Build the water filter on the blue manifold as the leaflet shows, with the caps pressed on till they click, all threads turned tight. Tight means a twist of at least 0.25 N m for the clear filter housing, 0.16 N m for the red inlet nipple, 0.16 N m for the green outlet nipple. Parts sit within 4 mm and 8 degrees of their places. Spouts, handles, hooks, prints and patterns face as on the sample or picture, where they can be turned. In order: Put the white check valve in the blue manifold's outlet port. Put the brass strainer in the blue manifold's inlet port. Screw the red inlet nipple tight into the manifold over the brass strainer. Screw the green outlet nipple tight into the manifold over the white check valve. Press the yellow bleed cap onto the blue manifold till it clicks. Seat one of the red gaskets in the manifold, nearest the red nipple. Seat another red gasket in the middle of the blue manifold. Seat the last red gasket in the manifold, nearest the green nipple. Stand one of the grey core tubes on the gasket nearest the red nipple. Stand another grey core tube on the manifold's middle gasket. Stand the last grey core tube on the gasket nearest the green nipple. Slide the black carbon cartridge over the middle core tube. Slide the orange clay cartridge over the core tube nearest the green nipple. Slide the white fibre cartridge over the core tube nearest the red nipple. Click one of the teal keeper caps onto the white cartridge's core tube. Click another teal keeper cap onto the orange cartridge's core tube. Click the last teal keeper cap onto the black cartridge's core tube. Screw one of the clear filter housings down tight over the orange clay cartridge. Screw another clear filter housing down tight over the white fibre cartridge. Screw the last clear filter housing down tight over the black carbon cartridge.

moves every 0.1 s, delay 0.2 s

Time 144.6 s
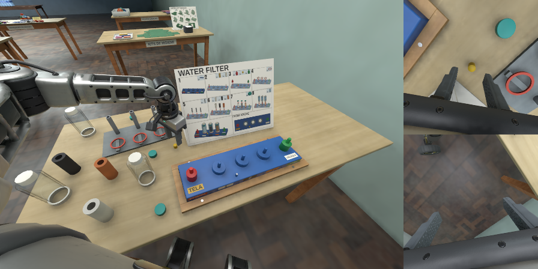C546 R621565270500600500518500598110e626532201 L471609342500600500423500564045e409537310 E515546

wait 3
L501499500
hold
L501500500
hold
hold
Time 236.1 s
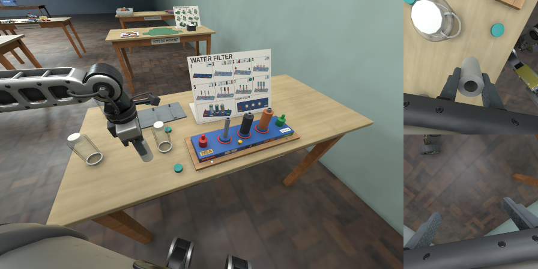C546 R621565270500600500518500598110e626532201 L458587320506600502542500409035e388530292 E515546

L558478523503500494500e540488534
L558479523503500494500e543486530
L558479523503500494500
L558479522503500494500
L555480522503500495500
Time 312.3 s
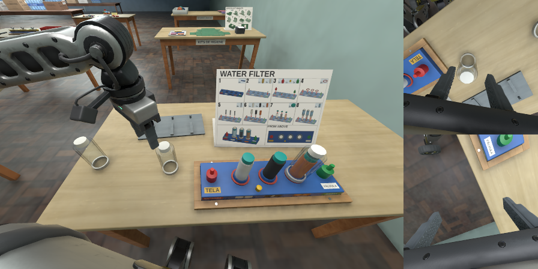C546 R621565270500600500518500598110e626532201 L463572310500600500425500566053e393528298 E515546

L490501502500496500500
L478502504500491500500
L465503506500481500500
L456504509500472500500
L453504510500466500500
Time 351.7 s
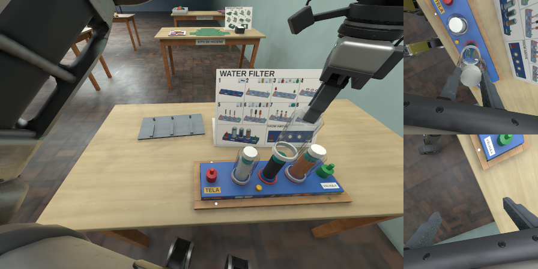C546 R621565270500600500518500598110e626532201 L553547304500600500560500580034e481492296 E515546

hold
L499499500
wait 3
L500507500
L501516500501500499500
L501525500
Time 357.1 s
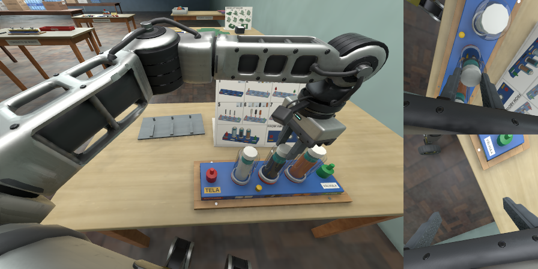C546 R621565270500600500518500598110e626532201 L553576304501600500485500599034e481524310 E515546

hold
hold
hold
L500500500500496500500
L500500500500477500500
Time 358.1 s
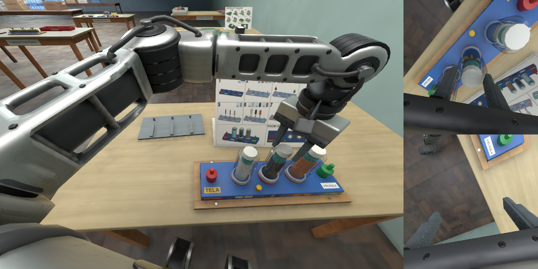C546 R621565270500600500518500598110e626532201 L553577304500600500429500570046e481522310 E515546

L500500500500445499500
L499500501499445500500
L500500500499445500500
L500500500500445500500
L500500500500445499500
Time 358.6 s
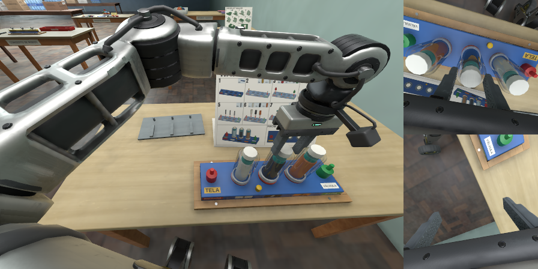C546 R621565270500600500518500598110e626532201 L553577304500600500403500474046e481520309 E515546

L500500500500445499500e499491498
L500500500500445500500
L500500500499445500500
L500500500499445499500
L500500500500445499500
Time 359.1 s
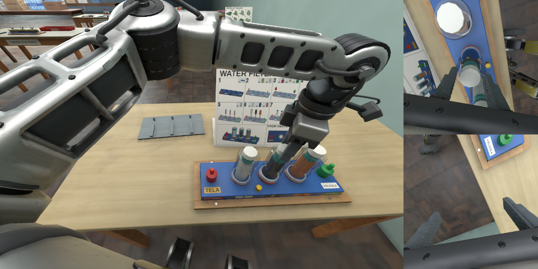C546 R621565270500600500518500598110e626532201 L553576304500600501463501407046e481516308 E515546

L500499500500446500500
L500500500500446500500
L500500500500445500500
L500500500499445500500
L500500500500445499500
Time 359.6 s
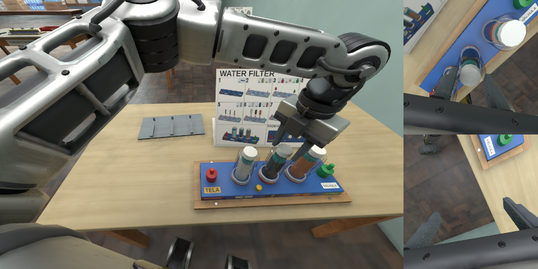C546 R621565270500600500518500598110e626532201 L553576304501600501568500427046e481512307 E515546

L500500500500445500500
L500500500499445500500e503488494
L500500500499445499500
L500499500500445500500
L500500500500445500500
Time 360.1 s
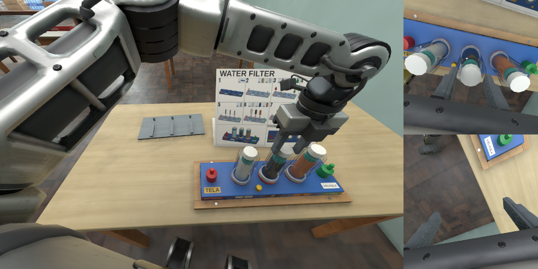C546 R621565270500600500518500598110e626532201 L553577304501600500598499522046e482506304 E515546

L500500500500445500500
L500500500500449500500
L500500500500468500500
hold
hold
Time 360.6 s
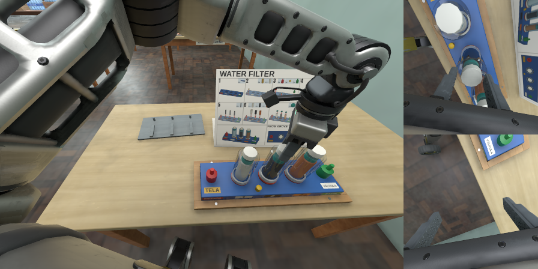C546 R621565270500600500518500598110e626532201 L553577304500600501537499593046e483502301 E515546

hold
L500500500500500500480
hold
hold
hold
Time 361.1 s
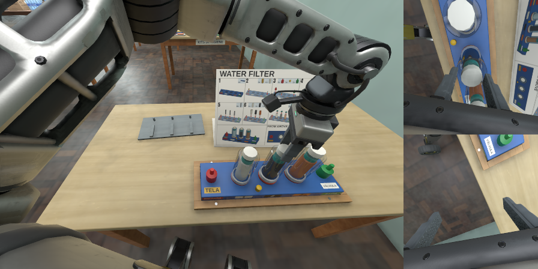C546 R621565270500600500518500598110e626532201 L553577304500600501534499594034e483502301 E515546

L500500499500512500500
L500500499500534500490
L500500499500550500500
L500500499500555500500
L500500500500555500500
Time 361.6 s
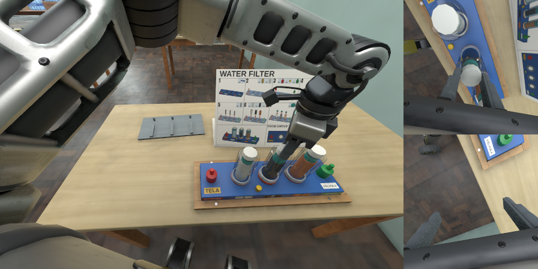C546 R621565270500600500518500598110e626532201 L553577304501600501562499578034e483503302 E515546

L500500500500555501500
L500500500500555501500
L500500500500554501500
L500500500501554501500
L500500500501555501500
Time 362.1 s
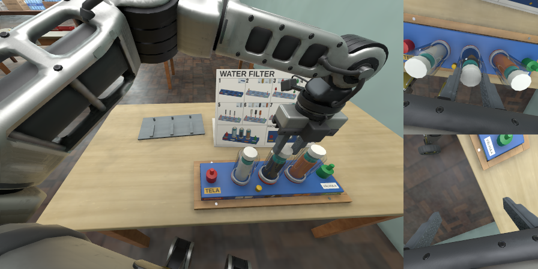C546 R621565270500600500518500598110e626532201 L553577304501600500597499476034e481510306 E515546

L501500500501555501500
L501500500501555501500
L501500500501555500500
L501500500501555500500
L501500499502555500500
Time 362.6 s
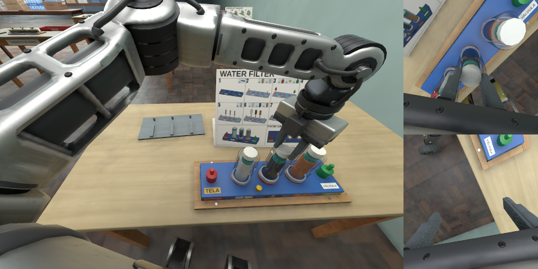C546 R621565270500600500518500598110e626532201 L553577304501600499530499405034e481515308 E515546

L501500499502555500500
L501500499502555500500
L501500499502555500500
L501500499501555499500
L501500499501555499500
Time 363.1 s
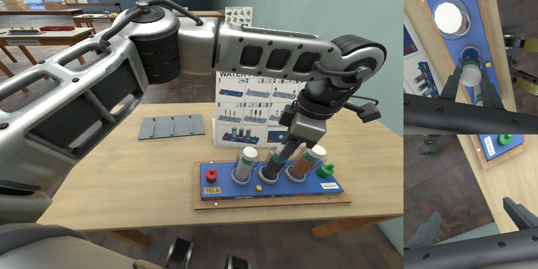C546 R621565270500600500518500598110e626532201 L553577304500600499442499419034e481518309 E515546

L501500499501555499500
L501500499501555499500
L501500499501555499500
L500500499500555499500
L500500499500555500500
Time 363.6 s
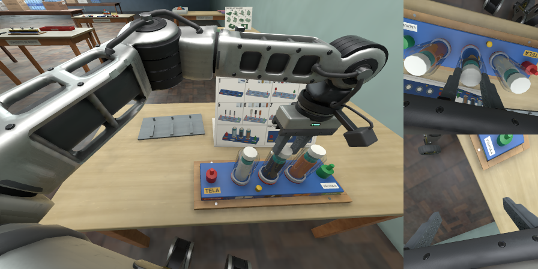C546 R621565270500600500518500598110e626532201 L553577304500600501402500518034e481522310 E515546

L500500499500555500500
L500500499500555500500
L500500499500555500500
L500500499500543500500
L500500499500521500500
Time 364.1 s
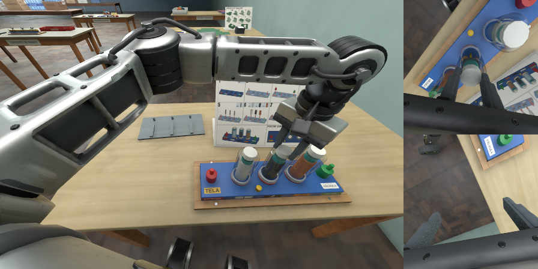C546 R621565270500600500518500598110e626532201 L553577304501600500465500594034e481524310 E515546

hold
hold
L500500499500500500512
hold
L500500500500496500500
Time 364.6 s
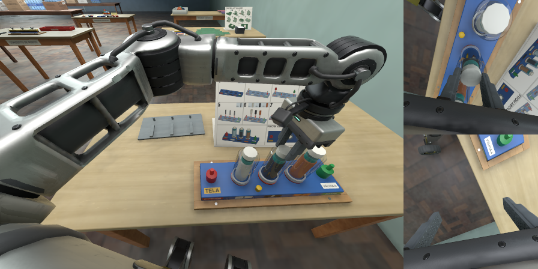C546 R621565270500600500518500598110e626532201 L553577304501600500483500599039e481524310 E515546

L500500500500477500500
L500500500500456500500e499493499
L500500500500447500500
L500500500500446500500
L500500501500445499500
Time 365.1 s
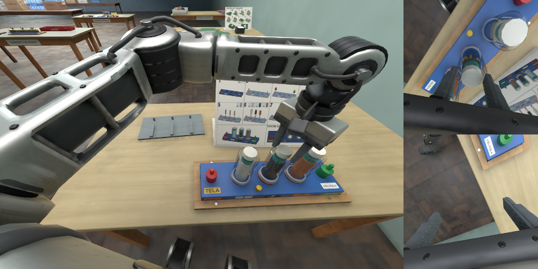C546 R621565270500600500518500598110e626532201 L553577304500600501435500576046e481522310 E515546

L500500500499445499500
L500500500499445500500
L500500501500445500500
L500500500500446500500
L500500500500446499500
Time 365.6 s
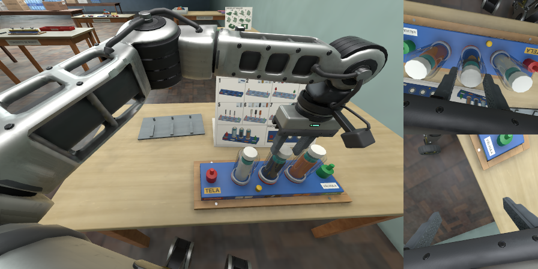C546 R621565270500600500518500598110e626532201 L553577304500600501401500483046e481520309 E515546

L500500500500445499500
L500500500499445500500
L500500500499445500500
L500500500500445500500
L500500500500445499500e500491498
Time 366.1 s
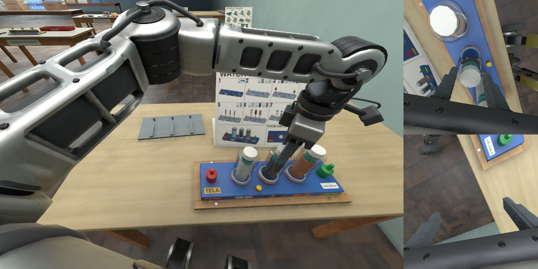C546 R621565270500600500518500598110e626532201 L553577304500600500463500407046e481518309 E515546

L500500500500446499500
L500499500500446500500
L500500500499445500500
L500500500500445500500
L500500500500445500500
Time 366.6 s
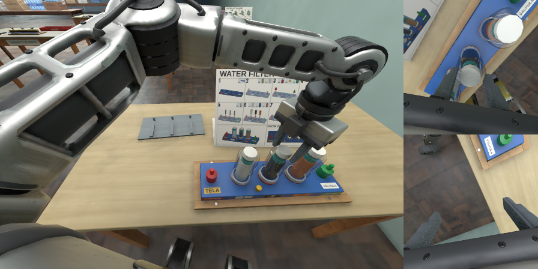C546 R621565270500600500518500598110e626532201 L553577304500600500552500415046e481514308 E515546

L500500499500445500500
L500500500500446499500
L500500500500446499500e501488495
L500499500499445500500
L500500500499445500500
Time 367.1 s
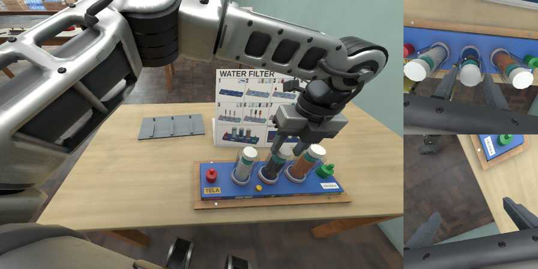C546 R621565270500600500518500598110e626532201 L553577304501600501599499511046e482509305 E515546

L500500500500445500500
L500500500500446500500
L500500500500450499500
L500500500500468500500
L500500500500488500500
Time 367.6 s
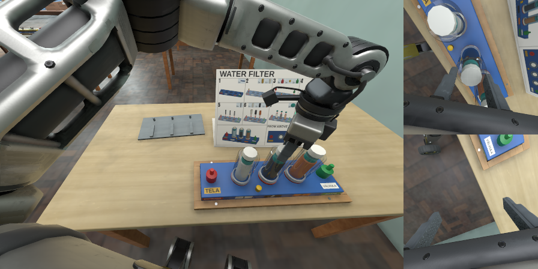C546 R621565270500600500518500598110e626532201 L553577304501600501544499590046e483504302 E515546

hold
hold
L500500500500501500481
hold
hold
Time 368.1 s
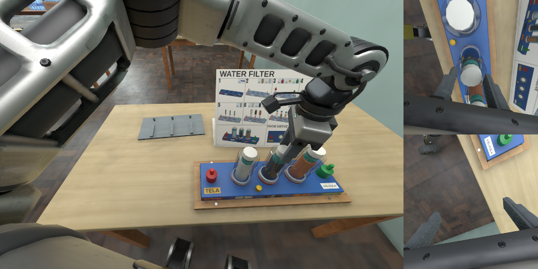C546 R621565270500600500518500598110e626532201 L553577304501600501534499594046e483503302 E515546

hold
L500500500499504500500
L500500500500523500500
L500500499500543500490
L500500500500553501500
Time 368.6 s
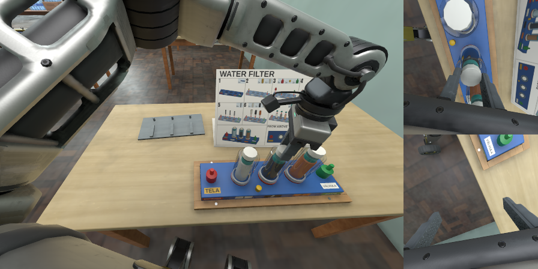C546 R621565270500600500518500598110e626532201 L553577304501600501548499588034e483504302 E515546

L500500500500555501500
L500500500500555500500
L500500500500555501500
L500500500500555501500
L500500500501555501500
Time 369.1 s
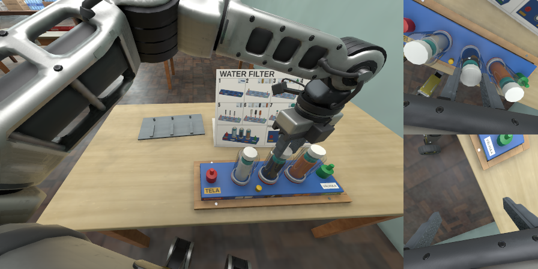C546 R621565270500600500518500598110e626532201 L553578304501600500599499516034e482509305 E515546

L500500500501555501500
L501500500501555501500
L501500500501555501500
L501500500501555501500
L501500500501555501500
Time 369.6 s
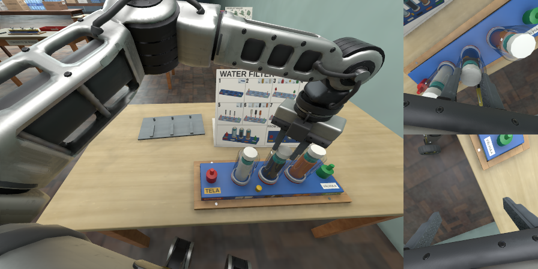C546 R621565270500600500518500598110e626532201 L553578304501600500556499417034e481515308 E515546

L501500500501555500500
L501500499501555500500
L501500499502555500500
L501500499502555500500
L501500499501555500500
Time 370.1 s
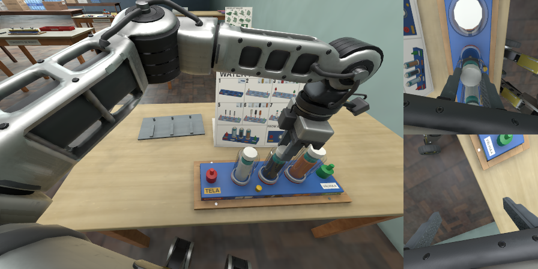C546 R621565270500600500518500598110e626532201 L553578304500600499458499409034e480519309 E515546

L501500499501555499500
L501500498501555499500
L501500498501556499500
L501500498501556499500
L501500498500555499500
